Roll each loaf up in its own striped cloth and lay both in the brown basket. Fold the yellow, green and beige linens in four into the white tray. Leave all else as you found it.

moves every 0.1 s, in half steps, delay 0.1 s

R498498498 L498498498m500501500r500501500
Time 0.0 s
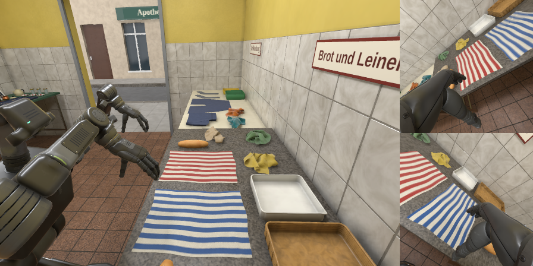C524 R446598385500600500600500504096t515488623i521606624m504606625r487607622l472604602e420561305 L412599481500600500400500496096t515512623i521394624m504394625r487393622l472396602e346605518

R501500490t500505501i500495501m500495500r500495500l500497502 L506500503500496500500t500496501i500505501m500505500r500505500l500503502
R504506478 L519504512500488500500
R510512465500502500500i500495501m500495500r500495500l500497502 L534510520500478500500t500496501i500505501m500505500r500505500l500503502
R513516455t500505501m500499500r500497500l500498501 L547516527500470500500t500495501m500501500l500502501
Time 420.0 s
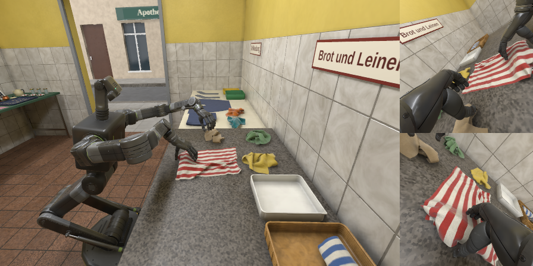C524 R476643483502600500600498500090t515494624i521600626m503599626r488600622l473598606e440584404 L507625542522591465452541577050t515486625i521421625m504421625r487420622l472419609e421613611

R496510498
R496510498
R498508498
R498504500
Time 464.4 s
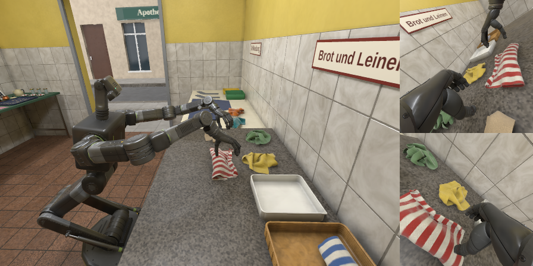C524 R528623463505600501600495507080t515500624i521595626m504595625r487595621l472596606e442585409 L536623540525591466447542573050t515486625i521420626m504421626r487420621l472418609e439610586

R475512566499508508500
R479524560499504506500
R484534553
R488534539
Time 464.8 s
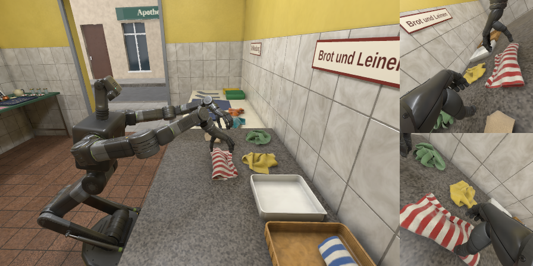C524 R523627477500600500600500502081t515499624i521595626m504595625r487595621l472596606e445585417 L536623540525591465447542573050t515486625i521420626m504421626r487420621l472418609e439610586

R493524523500500500500
R497512510
hold
hold
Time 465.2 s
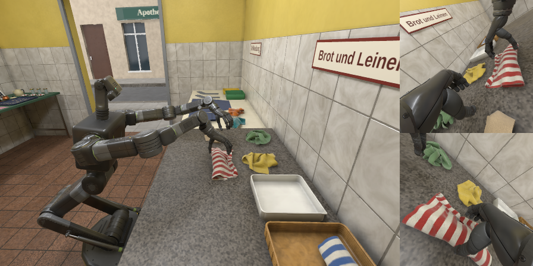C524 R522632482500600500600500502081t515499624i521595626m504595625r487595621l472596606e446586419 L536623540525591465447542573050t515486625i521420626m504421626r487420621l472418609e439610586

hold
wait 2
R496502498
R496506498
R498510498
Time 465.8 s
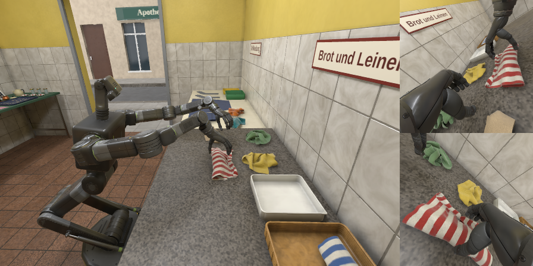C524 R522633481500600500600500502081t515499624i521595626m504595625r487595621l472596606e446587419 L536623540525591465447542573050t515486625i521420626m504421626r487420621l472418609e439610586

R498510500e502500504
R498510500
R496508500
R496508500
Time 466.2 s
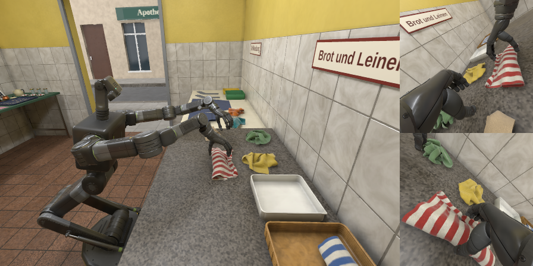C524 R522636481500600500600500502081t515499624i521595626m504595625r487595621l472596606e446587419 L536624540525591465447542573050t515486625i521420626m504421626r487420621l472418609e439610586

R498508498
R498510498
R498510500
R498510500
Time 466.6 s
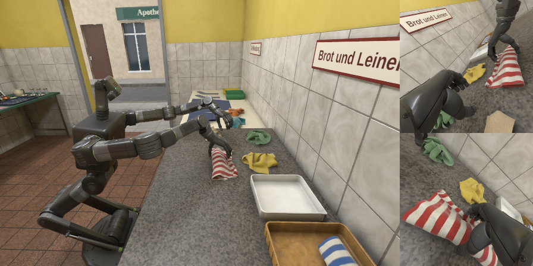C524 R522638481500600500600500502081t515499624i521595626m504595625r487595621l472596606e447588419 L536623540525591466447542573050t515486625i521420626m504421626r487420621l472418609e439610586

R498508500
R498508498
R498508498
R498510498
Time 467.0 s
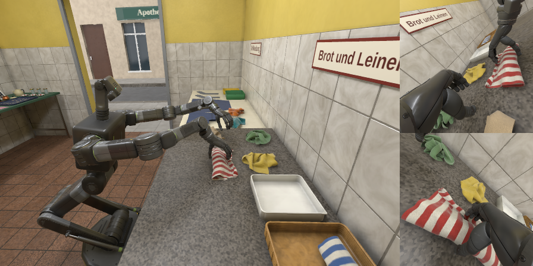C524 R522641481500600500600500502081t515499624i521595626m504595625r487595621l472596606e447589419 L536623540525591465447542573050t515486625i521420626m504421626r487420621l472418609e439610586

R496510500
R496510500
R498510498
R498510498
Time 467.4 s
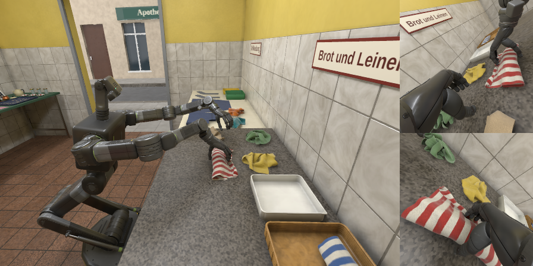C524 R522643481500600500600500502081t515499624i521595626m504595625r487595621l472596606e447590418 L536623540525591465447542573050t515486625i521420626m504421626r487420621l472418609e439610586

R498510498
R498508500
R498504500
hold
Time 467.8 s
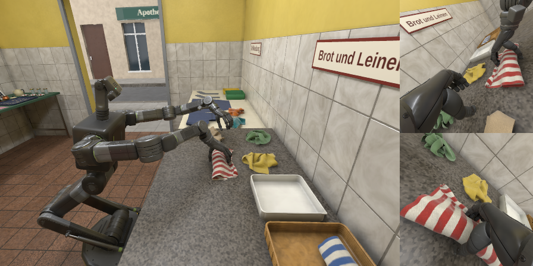C524 R522645481500600500600500502081t515499624i521595626m504595625r487595621l472596606e447591418 L536624540525591465447542573050t515486625i521420626m504421626r487420621l472418609e439610586

hold
Rt500501500m500499500r500498500l500496502
Rt500505500i500496500m500495500r500494500l500487503
hold
Rt500505500i500496500m500495500r500494500
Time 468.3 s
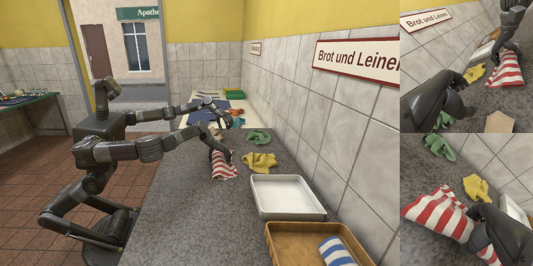C524 R522645481500600500600500502074t515502624i521592626m504591625r487590621l473584609e447592418 L536623540525591465447542573050t515486625i521420626m504421626r487420621l472418609e439610586

Rt500505500i500496500m500495500r500494500l500496500
Rt500505500i500496500m500495500r500495500l500496500
Rt500505500i500496500m500495500r500495500l500496500
Rt500505500i500496500m500495500r500495500l500496500
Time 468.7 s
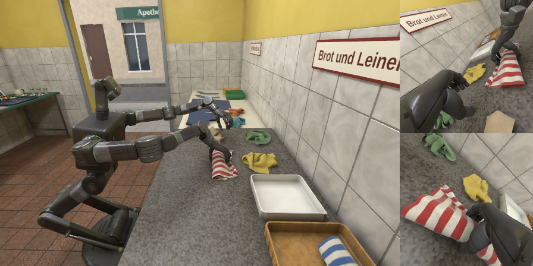C524 R522645481500600500600500502064t516507624i521587625m504585625r487584621l472580609e447592418 L536623540525591465447542573050t515486625i521420626m504421626r487420621l472418609e439610586

Rt499505500i500495500m500495500r500495500l500495500
Rt499505500m500495500r500495500
Rt499501500i500495500m500495500r501495500l501495500
Ri500495500m500495500r501495500l501495500
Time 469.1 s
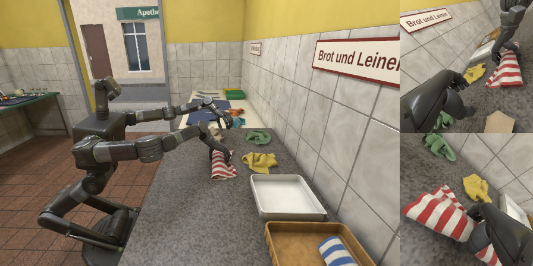C524 R522645481500600500600500502061t516505624i521583626m504581625r487579622l472577609e447592418 L536624540525591465447542573050t515486625i521420626m504421626r487420621l472418609e439610586

Rt499502500i500495500m500495500r500495500l501495500
Rt498502500i500495500m500495500r500495500l500495500
Ri500495500m500495500r500495500l500495500
Ri500495500m500495500r500495500l501495500
